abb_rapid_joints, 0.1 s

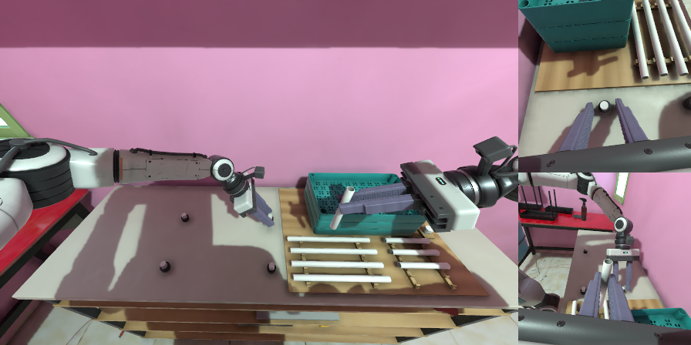R joints 98 87 -102 119 -32 50 -72, 393 -179 236, 17 89 -43, 98 -19 0, 13. L joints 91 20 -113 81 116 -40 141, 516 -32 24, 4 -52 -85, -100 -8 0, 42. Torso joints 299. Base. Head 0 40. Camera 156 0 518, 77 0 -64, 0 -100 0
T_ROB_R: MoveAbsJ [98.1,87.3,-101.6,119.2,-31.8,50.5,-71.9], vmax, fine, tool0;
T_ROB_R: g_MoveTo 13.4;
T_ROB_L: MoveAbsJ [90.6,20.4,-113.3,80.8,115.8,-40.4,140.9], vmax, fine, tool0;
T_ROB_L: g_MoveTo 42.3;
Set_torso [299.0];
Set_base [0.0,0.0,0.0];
Set_head [0.1,39.6];

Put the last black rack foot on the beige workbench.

T_ROB_R: g_MoveTo 0.0;
T_ROB_L: MoveAbsJ [92.1,24.9,-110.1,85.2,117.4,-42.1,138.9], vmax, fine, tool0;
T_ROB_L: g_MoveTo 39.3;
